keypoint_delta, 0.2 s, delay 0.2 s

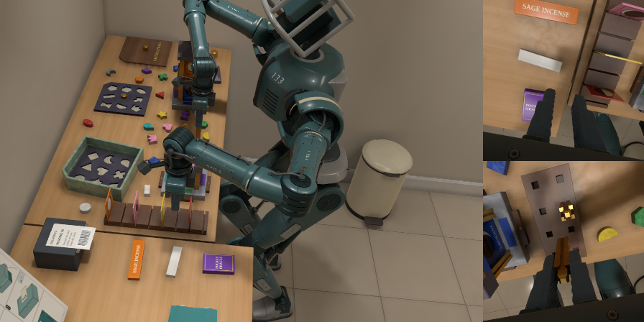R -14 1083 1369, 0 100 0, 4 0 100, 15. L -54 1026 946, 0 100 1, 3 -1 100, 21. Base. Camera 1223, 8 67 74, 99 -12 0

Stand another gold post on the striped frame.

R508431426501500514500500484 L500500500 B500500500
